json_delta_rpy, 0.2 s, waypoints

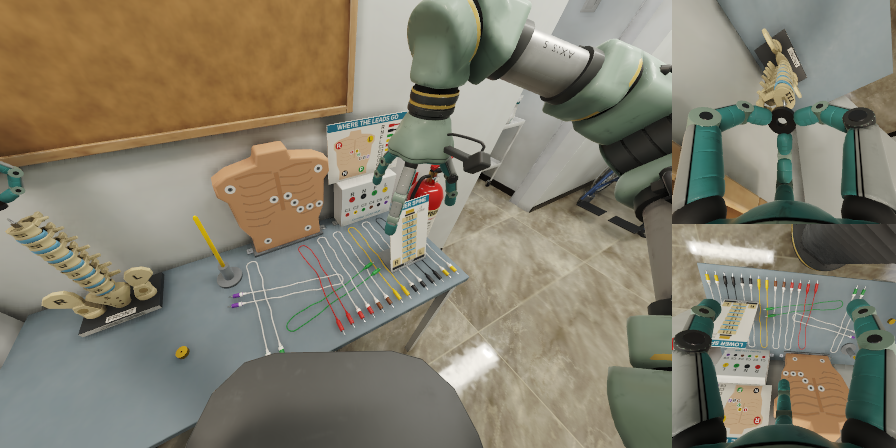R 432 -133 1180, 0 0 -100, 0 100 0, 142, tips 0 -82 147, 71 41 147, -71 41 147. L 437 625 1167, 1 0 -100, -90 -43 -1, 25, tips 0 21 132, 20 -12 132, -16 -9 132. Base. Camera 108 1 1431, 72 -1 -69, -2 -100 0

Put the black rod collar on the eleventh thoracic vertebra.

{"right": {"position": {"x": -0.2, "y": -0.3, "z": 0.0}, "rotation": {"roll": 0.1, "pitch": -0.1, "yaw": 0.0}, "thumb": {"thumb_x": 0.0, "thumb_y": 0.1, "thumb_z": 0.0}, "index": {"index_x": -0.1, "index_y": -0.1, "index_z": 0.0}}, "left": {"position": {"x": -2.1, "y": -0.8, "z": -19.4}, "rotation": {"roll": -7.8, "pitch": -7.7, "yaw": 1.0}, "grip": 0.08, "thumb": {"thumb_x": 0.0, "thumb_y": -2.1, "thumb_z": -1.0}, "index": {"index_x": -3.4, "index_y": 2.7, "index_z": -1.4}, "middle": {"middle_x": 2.7, "middle_y": 0.4, "middle_z": -1.6}}, "base": {"forward": 0.1, "left": -0.2, "turn_left": 0.0}}
